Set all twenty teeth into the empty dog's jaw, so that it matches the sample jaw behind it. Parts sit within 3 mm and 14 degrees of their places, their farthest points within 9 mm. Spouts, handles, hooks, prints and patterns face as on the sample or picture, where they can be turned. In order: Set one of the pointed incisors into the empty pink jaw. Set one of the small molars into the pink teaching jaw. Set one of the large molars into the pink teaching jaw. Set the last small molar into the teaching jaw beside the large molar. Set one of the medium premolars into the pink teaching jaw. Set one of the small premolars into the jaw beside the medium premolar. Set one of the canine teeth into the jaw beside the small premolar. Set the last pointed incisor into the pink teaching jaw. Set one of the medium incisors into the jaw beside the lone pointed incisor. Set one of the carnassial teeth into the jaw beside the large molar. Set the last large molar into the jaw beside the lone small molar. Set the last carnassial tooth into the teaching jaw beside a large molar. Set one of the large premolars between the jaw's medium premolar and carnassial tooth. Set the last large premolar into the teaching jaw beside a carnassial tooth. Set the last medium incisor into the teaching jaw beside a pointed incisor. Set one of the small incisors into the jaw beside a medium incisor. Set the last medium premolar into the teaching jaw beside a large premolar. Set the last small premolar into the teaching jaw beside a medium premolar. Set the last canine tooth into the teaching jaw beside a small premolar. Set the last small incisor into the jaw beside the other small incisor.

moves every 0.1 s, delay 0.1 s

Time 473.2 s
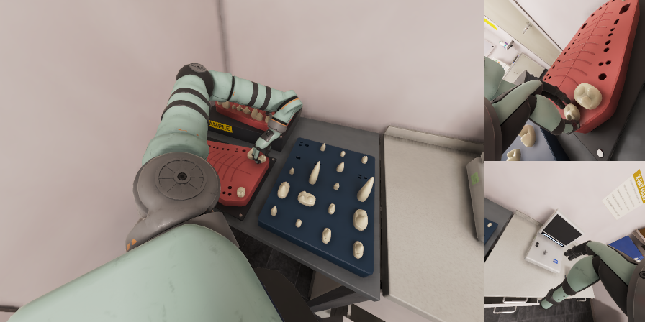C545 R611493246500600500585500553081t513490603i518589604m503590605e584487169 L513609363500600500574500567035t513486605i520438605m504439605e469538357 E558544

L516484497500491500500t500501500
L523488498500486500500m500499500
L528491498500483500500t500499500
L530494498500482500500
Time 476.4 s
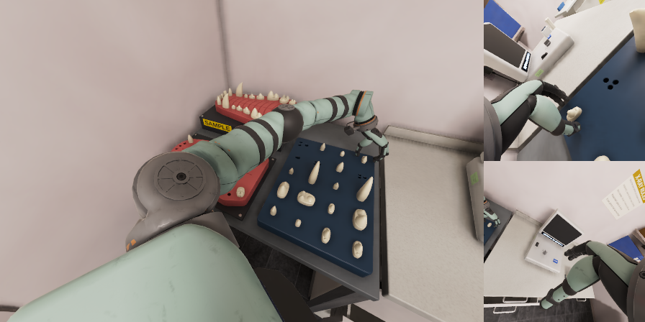C545 R610493246500600500585500553081t513490603i518589604m503590605e584487169 L607611360500600500412500547042t513488605i520434605m505433605e523559340 E558544

hold
hold
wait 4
L498497499
hold
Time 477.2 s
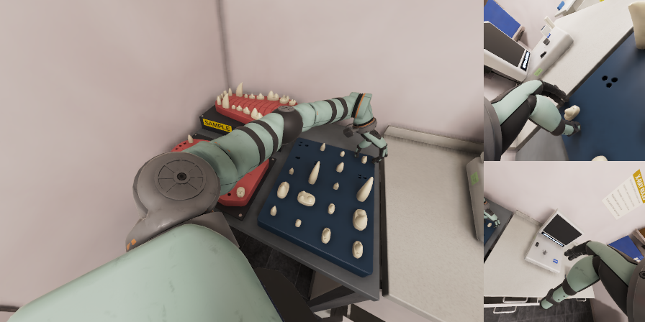C545 R610493246500600500585500553081t513490603i518589604m503590605e584487169 L607612360500600500412500547042t513488605i520434605m505433605e523560340 E558544

hold
hold
L498501498t500495500i500505500m500504500
L498502498
L498501498t500495500i500505500m500504500
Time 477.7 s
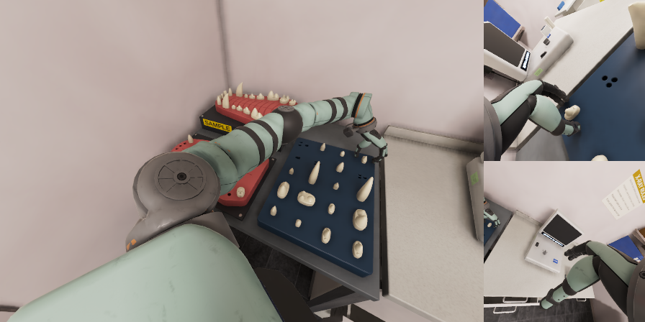C545 R610493246500600500585500553081t513490603i518589604m503590605e584487169 L606612360500600500412500547041t513488605i520434605m505434605e523560340 E558544

Lt500495500i500505500m500504500
Lt500496500i500505500m500504500
L498498499t500496500i500505500m500504500
Lt500496500i500505500m500504500
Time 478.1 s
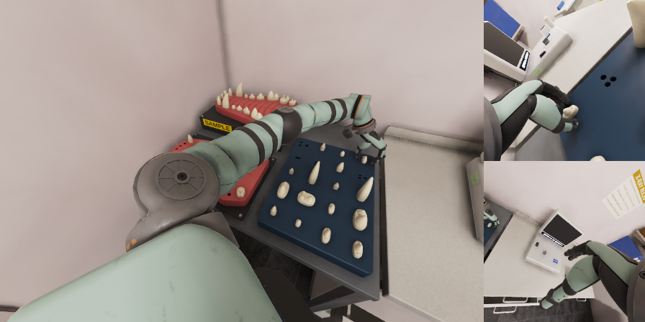C545 R610493246500600500585500553081t513490603i518589604m503590605e584487169 L606613360500600500412500547029t513482605i520441605m505439605e523560340 E558544

Lt500495500i500505500m500504500
Lt500495500i500505500m500504500
Lt500495500i500506500m500504500
Lt500495500i500506500m500504501
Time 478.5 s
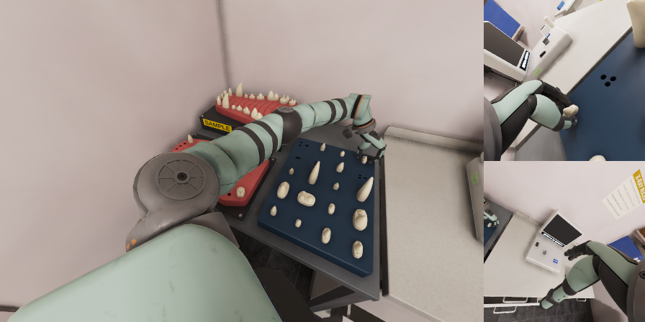C545 R610493246500600500585500553081t513490603i518589604m503590605e584487169 L606612360500600500412500547019t513477605i520447606m505444605e523560340 E558544

Lt500495500i500506500m500504501
Lt500499500i500501500m500505500
Li500500499m500506499
Lt500496499i500504499m500502499
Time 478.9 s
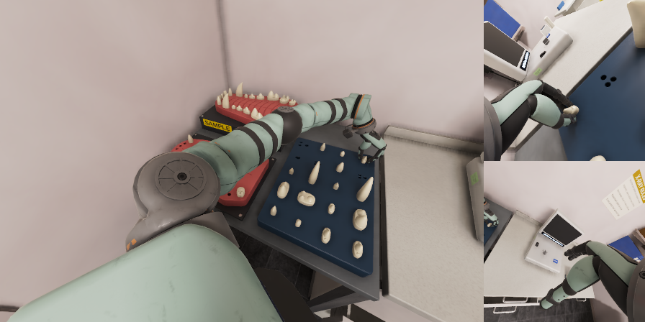C545 R610493246500600500585500553081t513490603i518589604m503590605e584487169 L606612360500600500412500547012t513474605i520450606m505448606e523560340 E558544

L498498499t501491498i499507499m500502499
L498493499t501487496i499508498m500503498
L498487499t501487496m500504498
L497480499i498508497
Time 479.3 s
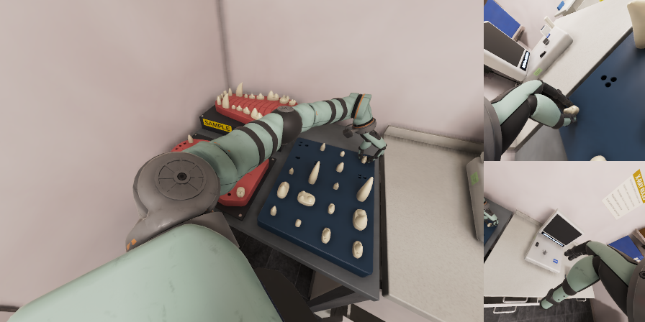C545 R610493246500600500585500553081t513490603i518589604m503590605e584487169 L606612360500600500412500547011t513474605i521451607m505449606e523560340 E558544

L495474499500501500500t501489497
L486472501500504500500
L474473503500507500500
L461479506500511500500
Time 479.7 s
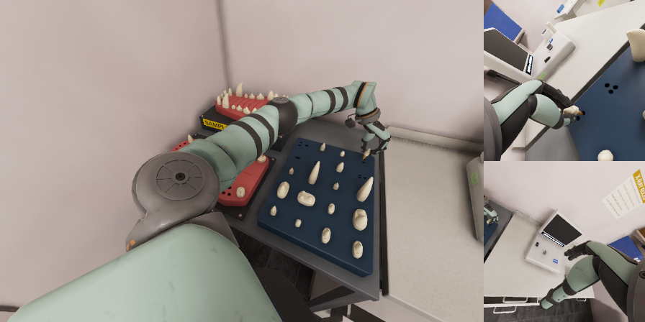C545 R610493246500600500585500553081t513490603i518589604m503590605e584487169 L604602360500600501413500549011t512473605i520451606m505449605e519555344 E558544

L452485508499514500500
L448491508499515500500
L448495508499516501500
L448497508499516501500
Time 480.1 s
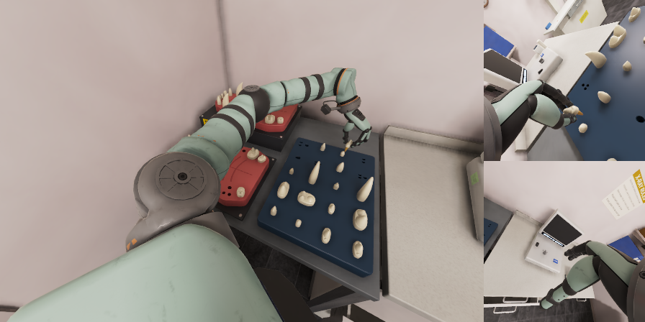C545 R610493246500600500585500553081t513490603i518589604m503590605e584487169 L585595363501600501424500565011t512473605i520451606m505449605e502551353 E558544

L448498508500516501500
L448499508500516501500
L448499507499516501500
L447500508499516501500
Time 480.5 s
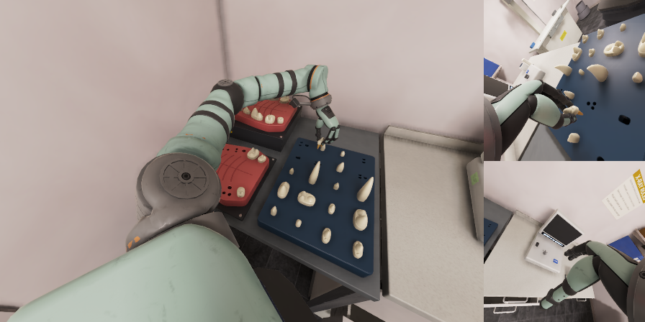C545 R610493246500600500585500553081t513490603i518589604m503590605e584487169 L563595367500600501441499581011t512473605i520451606m505449605e485548357 E558544

L448499508500516500500
L448499508500516500500
L448499508499516501500
L448499507499516501500
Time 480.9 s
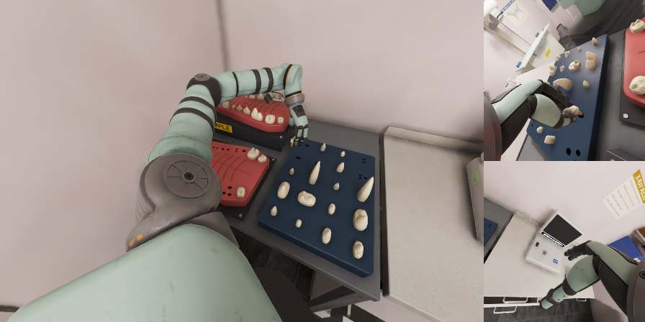C545 R610493246500600500585500553081t513490603i518589604m503590605e584487169 L540595371501600501462500593011t512473605i520451606m505449605e471544357 E558544

L449499508500516501500
L448500508500516501500
L448499508500515501500
L448499508500515501500
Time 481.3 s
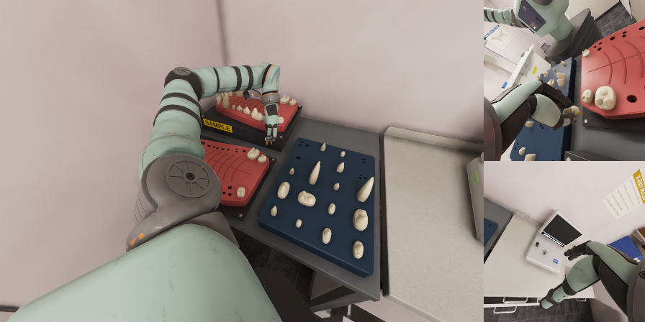C545 R611493246500600500585500553081t513490603i518589604m503590605e584487169 L517595375501600500485500599011t512473605i520451606m505449605e460539355 E558544

L448499507500516501500
L449499507500516501500
L449500508500516501500
L452501507500515501500
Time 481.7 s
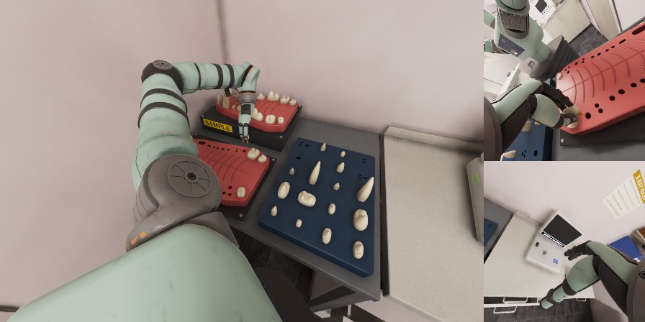C545 R611493246500600500585500553081t513490603i518589604m503590605e585487169 L495595378501600500508500600011t512473605i520451606m505449605e450534352 E558544

L456502506500513501500
L462503506500512501500
L468504505500510501500
L474506503500508500500
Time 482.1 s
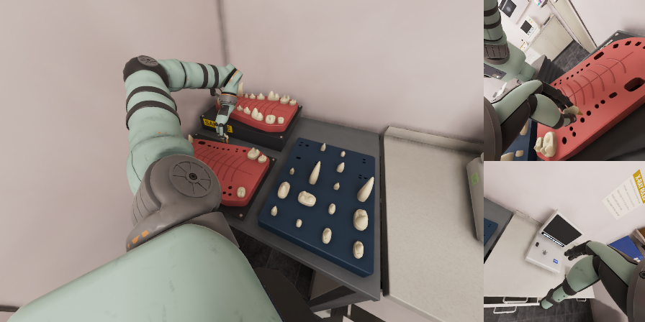C545 R611493246500600500585500553081t513490603i518589604m503590605e585487169 L476597382500600500528500596011t512473605i520451606m505449605e444531349 E558544

L480507502501506500500
L488507501501504501500
L495506499
L498504498t503488496
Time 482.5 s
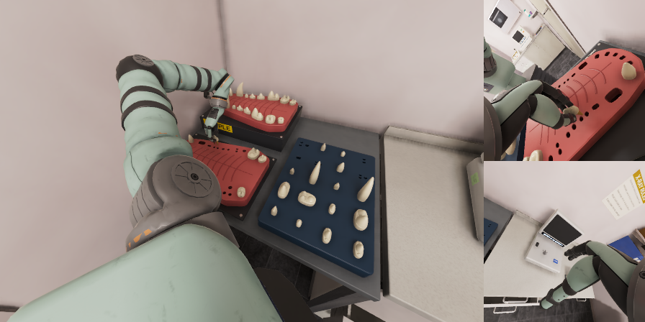C545 R611493246500600500585500553081t513490603i518589604m503590605e585487169 L467600383500600500537500593011t512473605i520451606m505449605e442531347 E558544

hold
hold
hold
hold
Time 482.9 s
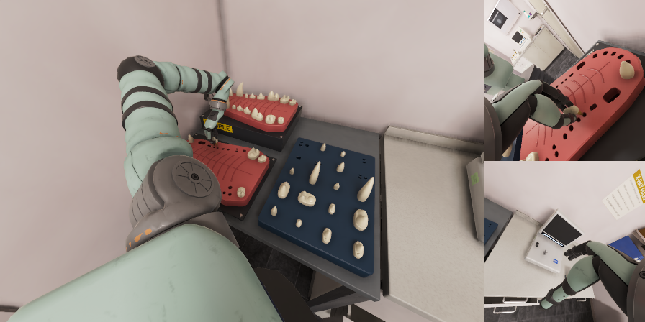C545 R611493246500600500585500553081t513490603i518589604m503590605e585487169 L466602383499600500537500593010t513473605i520451606m505449605e442531347 E558544

L500498499
L501498499
hold
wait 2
L499500498500498499500t502484495i498510496m500506498
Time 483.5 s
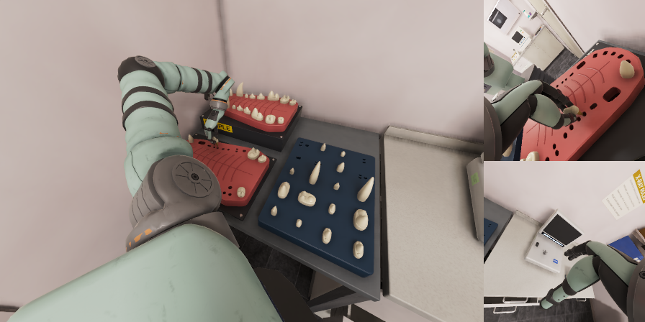C545 R611493246500600500585500553081t513490603i518589604m503590605e585487169 L467602383499600500537500593010t513473605i520451606m505449605e443531348 E558544

L498503497500497499500t502481494i498512496m500508497
L498505497500496500500t502481493i498512495
L499507498500496500500
L500510499t503481493
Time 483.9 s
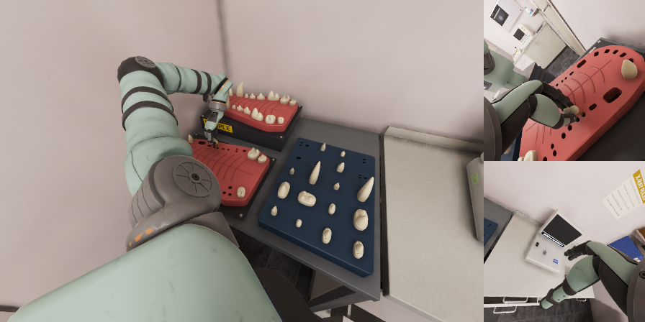C545 R611493246500600500585500553081t513490603i518589604m503590605e585487169 L466604383500600500534500594010t513473605i521451606m506449605e442531348 E558544

L500511499
L500511499
L500510499
L500508498
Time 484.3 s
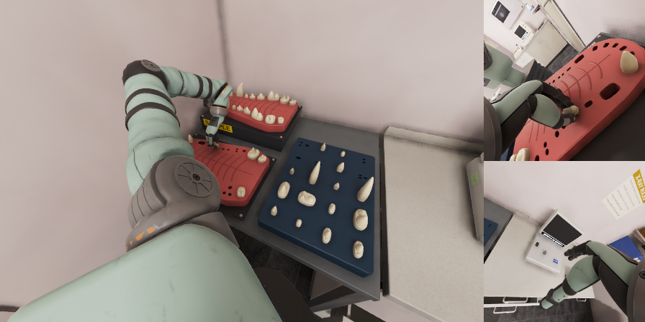C545 R611493246500600500585500553081t513490603i518589604m503590605e585487170 L466609383500600500532500595010t513473605i521452606m506450605e443533349 E558544

L500507498
hold
L500505499
hold
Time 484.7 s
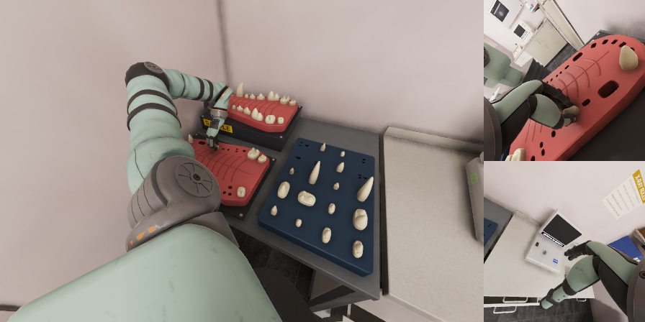C545 R611493247500600500585500553081t513490603i518589604m503590605e585487170 L466611383500600501532499595010t513474605i521453605m506450605e444534350 E558544

hold
L500503499t501490497i498505498m499504498
L500502499t500501500i500501500m500501500
L500501499i500499500m500499500
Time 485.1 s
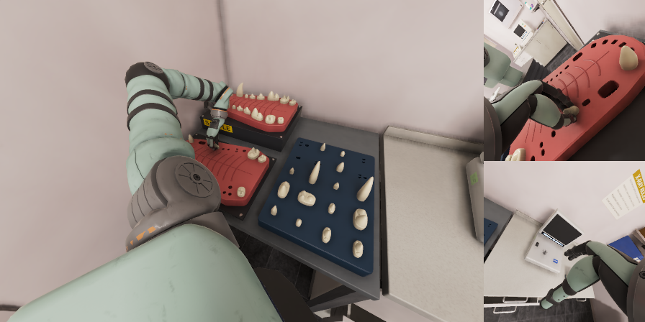C545 R611493247500600500585500553081t513490603i518589604m503590605e585487170 L466610383500600501532500595010t513474605i521452605m506450605e444534350 E558544

L500500499t500502500i500498500m500498500
L500499499t500502500i500497500m500497500
L500497499t500503500i500497500m500497500
L500492499t500507500i501490500m500494500
L501487498t500505500i499492500
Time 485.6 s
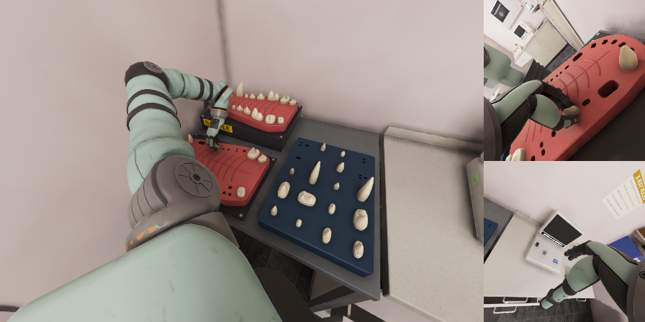C545 R611493247500600500585500553081t513490603i518589604m503590605e585487170 L466610383500600500532500595015t513476605i521450605m506447605e444534349 E558544

L506483497500498500500t500502500i499494500
L514481496500495500500t500499500
L526485495500491500500
L537490494500488500500
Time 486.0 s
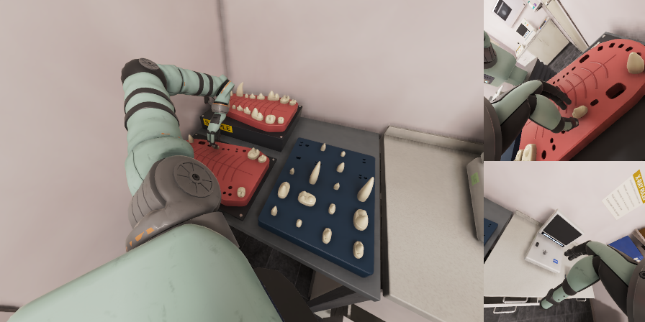C545 R611493246500600500585500553081t513490603i518589604m503590605e585487169 L470604382500600500528500596026t513480605i520442605m506443605e443532348 E558544

L545494494500485500500
L550496493500484500500
L551497492500483500500e520509509
L552498491500483499500e521508508
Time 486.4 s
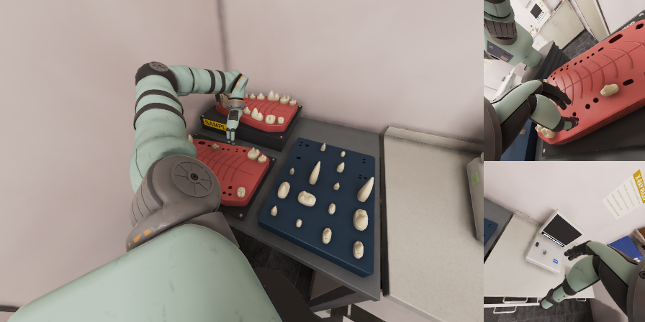C545 R611493246500600500585500553081t513490603i518589604m503590605e585487169 L489602380499600500507500600025t513480605i520442605m506442605e449536352 E558544

L552499491500483499500
L551499492500483499500
L552499492501483499500
L552500492501483499500
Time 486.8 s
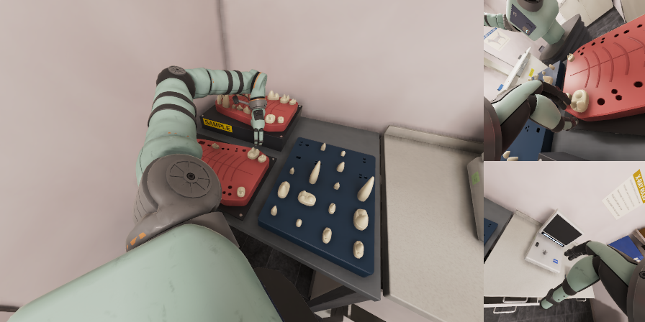C545 R611493246500600500585500553081t513490603i518589604m503590605e584486169 L512601377499600500482500598025t513480605i520442605m506442605e458540355 E558544

L551500492500482499500
L551499492500482499500
L552499492501483499500
L552500492501483499500
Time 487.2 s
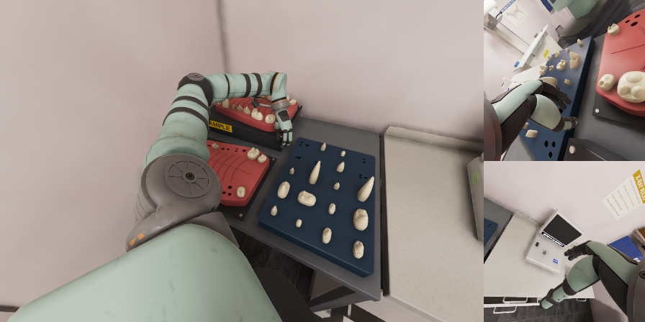C545 R610493246500600500585500553081t513490603i518589604m503590605e584486169 L535602375499600500457500590025t513480605i520442605m506442605e469545357 E558544

L552500492501483499500
L552500492501483499500
L552500492501483499500
L551501492501483499500
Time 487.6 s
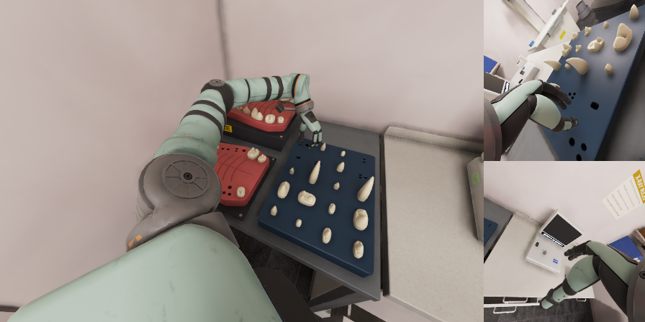C545 R610493246500600500585500553081t513490603i518589604m503590605e584486169 L558602372499600500435499576025t513480605i520442605m506442605e483549357 E558544

L547502493501484499500
L543503494501485499500
L538504494501487499500
L532507495501489499500
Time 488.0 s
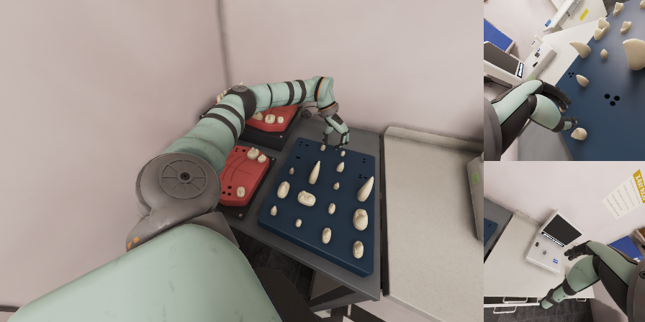C545 R610493246500600500585500553081t513490603i518589604m503590605e584486169 L579604369499600499419499558025t513480605i520442605m506442605e497552354 E558544

L523510496501492499500
L513513498501495499500
L505512499
L501509499
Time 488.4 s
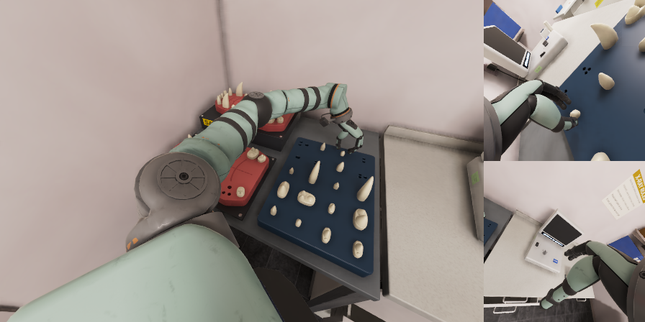C545 R610493246500600500585500553081t513490603i518589604m503590605e584486169 L590608368499600499412500548025t513480605i520442605m506442605e506556351 E558544

L499504499
hold
L499499499
hold
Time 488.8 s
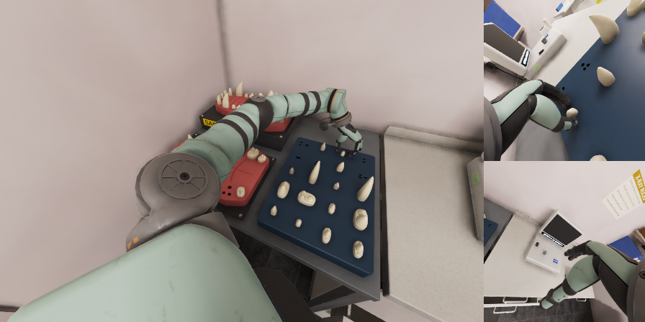C545 R610493246500600500585500553081t513490603i518589604m503590605e584486169 L591611368500600500412500547025t513480605i520442605m506442605e507557350 E558544

hold
hold
hold
L498498499
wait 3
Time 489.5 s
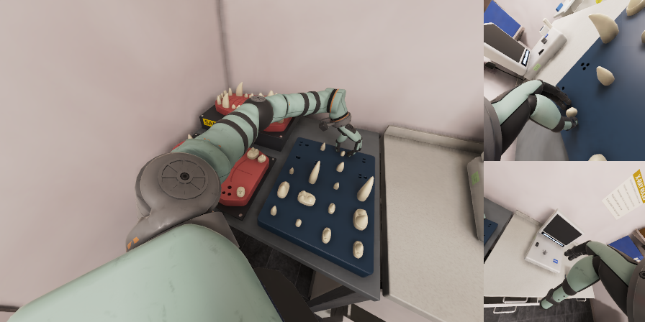C545 R610493246500600500585500553081t513490603i518589604m503590605e584486169 L590611368500600500412500547025t513480605i520442605m506442605e506557350 E558544

L499500499t500494500i500506500m500505500
L499501499
L499501498t500494500m500505500
Lt500494500i500506500m500505500
Lt500495500i500506500m500505500
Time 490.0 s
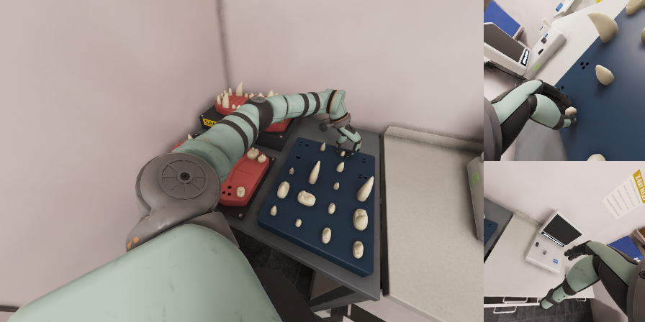C545 R610493246500600500585500553081t513490603i518589604m503590605e584486169 L590612368500600500412500547015t513475605i520447605m506447605e506558350 E558544

Lt500494500i500506500m500506500
Lt500498499i499502499m499501499
L499499499t501493498i499503499m499502499
Lt501491497m499503498
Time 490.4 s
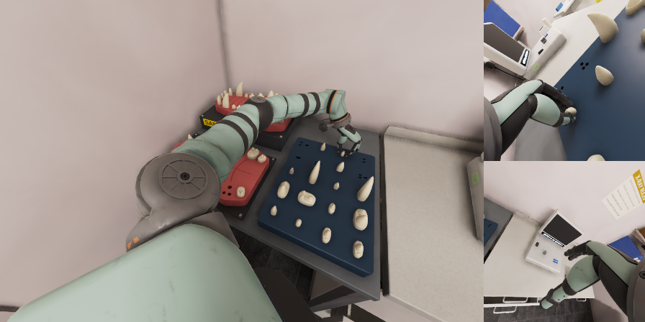C545 R610493246500600500585500553081t513490603i518589604m503590605e584486169 L590612368500600500412500547009t512473606i521451606m506450606e506558351 E558544

hold
Lt501491497i499505498m500504498
L499498499
L499493499
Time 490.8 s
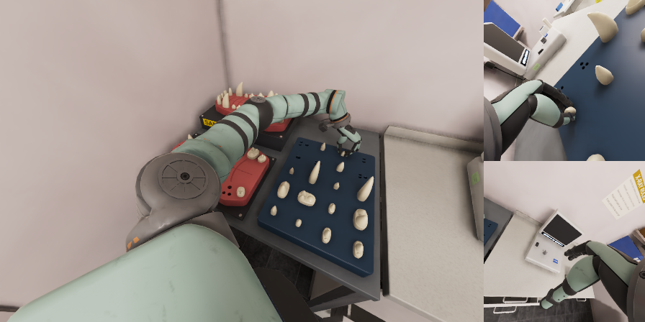C545 R610493246500600500585500553081t513490603i518589604m503590605e584486169 L590612368500600500412500547008t513471605i520451606m505450605e506558350 E558544

L499487499
L499479499
L496474499
L483475500500505500500
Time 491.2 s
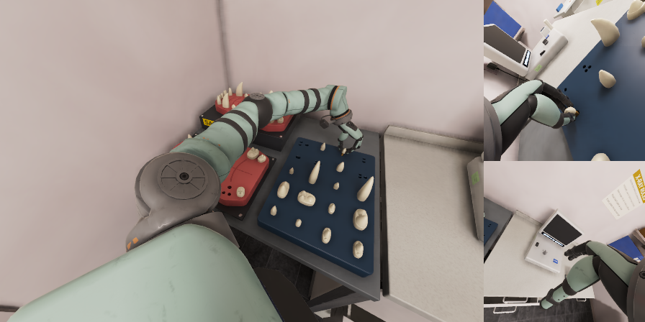C545 R610493246500600500585500553081t513490603i518589604m503590605e584486169 L590607368500600500412500548008t513472605i520451605m505450605e506555351 E558544

L470479503500510500500
L458486505500514500500
L450493507500517500500
L447497507499518500500
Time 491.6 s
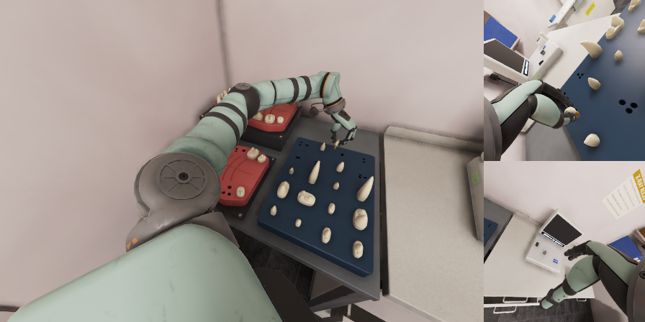C545 R610493246500600500585500553081t513490603i518589604m503590605e584486169 L579599370500600501419500559008t513472605i520451605m505450605e495550355 E558544

L447497507499518501500
L447497506500518501500
L447497506500519501500
L447497506499519501500
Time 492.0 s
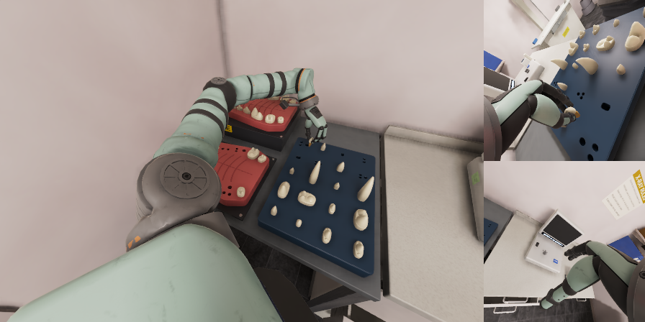C545 R610493246500600500585500553081t513490603i518589604m503590605e584486169 L556598373500600501437500578008t513472605i520451605m505450605e480547357 E558544

L447497506499518501500
L447497507500518501500
L447497507500518501500
L447497506499518501500
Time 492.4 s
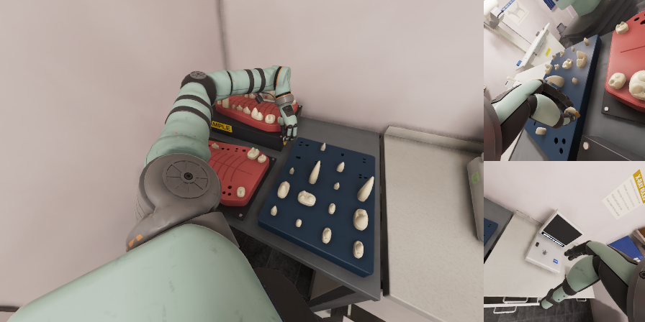C545 R610493246500600500585500553081t513490603i518589604m503590605e584486169 L533597376500600501461500592008t513472605i520451605m505450605e468543357 E558544

L447498506500519501500
L448497506500519501500
L447497506500518501500t500492498
L447497506500518501500
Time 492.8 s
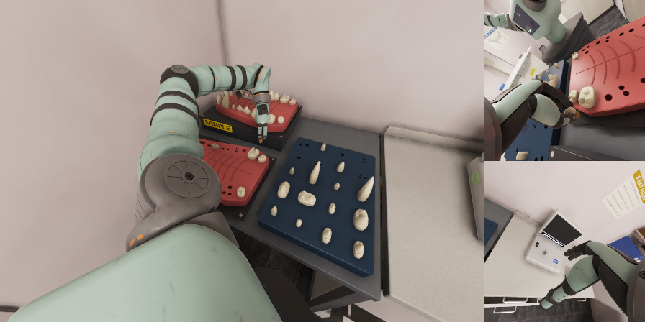C545 R610493246500600500585500553081t513490603i518589604m503590605e584486169 L510597379500600500488500599008t513472605i520451605m505450605e458538355 E558544

L447497506500518501500
L447497507500518501500
L448497507500518501500
L451497505500517501500
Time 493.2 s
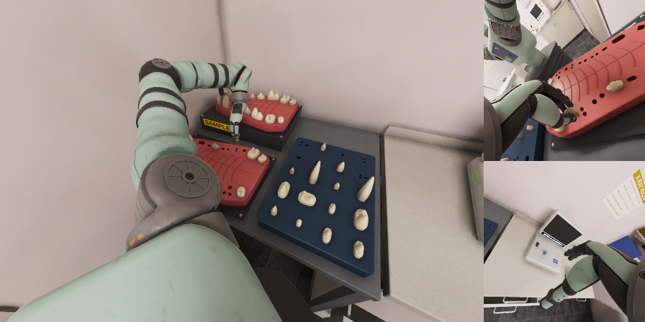C545 R610493246500600500585500553081t513490603i518589604m503590605e584487169 L487596383501600500515499599008t512472605i520451605m505450605e450533351 E558544

L455497505500516501500
L460498504500514501500
L466501503500512501500
L475506503500509501500
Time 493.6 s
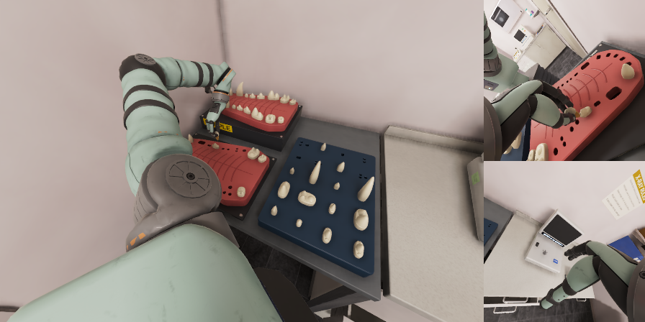C545 R611493246500600500585500553081t513490603i518589604m503590605e585487169 L467596385500600500538500593008t512472605i520451605m505450605e443530348 E558544

L483510502500506500500
L490510500500503500500
L496508499
hold
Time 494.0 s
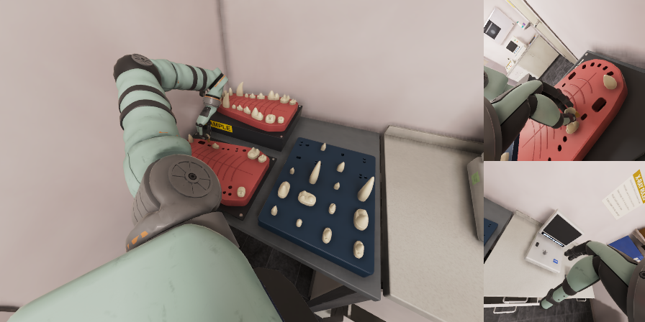C545 R611493246500600500585500553081t513490603i518589604m503590605e585487169 L459600386500600500546500589008t512472605i520451605m505450605e442530347 E558544

L500500498
L500499498501501500500
hold
hold
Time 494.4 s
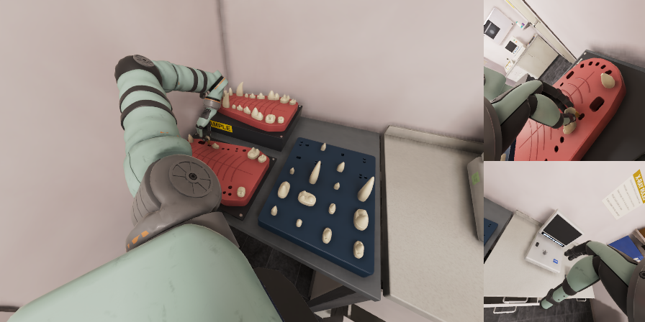C545 R611493246500600500585500553081t513490603i518589604m503590605e585487169 L459602386500600500547500588008t512472605i520451605m505450605e442530347 E558544

L500500498t501490497
L500502498t501484495i498507498m500506498
L499504499t502482494i498509497m500508497
L499507499
